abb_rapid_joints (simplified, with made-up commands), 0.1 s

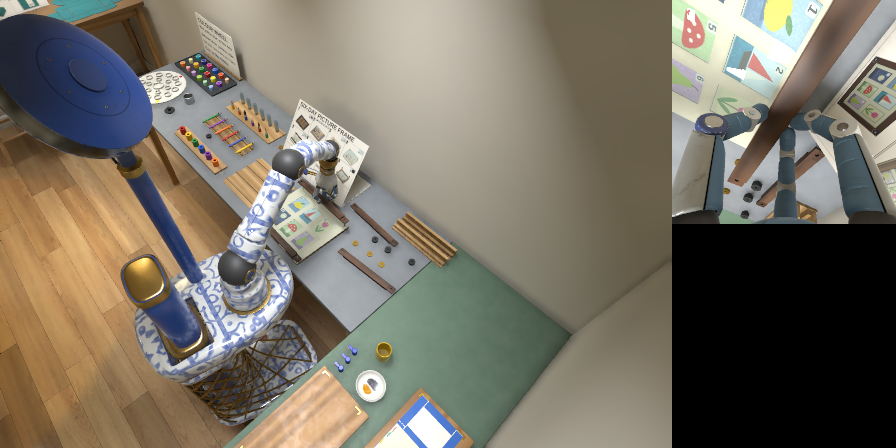R joints -22 50 8 80 -5 58 22, 523 247 910, -12 -1 -99, 98 13 -12, 20, tips 0 -26 147, 10 10 143, -9 10 143. Torso joints 585. Base. Camera -32 -663 2186, 33 49 -81, 83 -56 0
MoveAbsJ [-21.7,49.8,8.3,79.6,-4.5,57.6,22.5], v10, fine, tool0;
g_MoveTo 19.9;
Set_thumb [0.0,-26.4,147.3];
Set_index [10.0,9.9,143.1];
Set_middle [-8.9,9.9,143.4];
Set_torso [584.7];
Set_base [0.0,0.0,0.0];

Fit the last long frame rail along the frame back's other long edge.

MoveAbsJ [-22.9,52.6,8.3,77.3,-4.6,56.7,23.3], v150, fine, tool0;
g_MoveTo 4.3;
Set_thumb [0.0,-7.4,139.3];
Set_index [3.0,2.0,137.1];
Set_middle [-0.9,1.0,136.3];
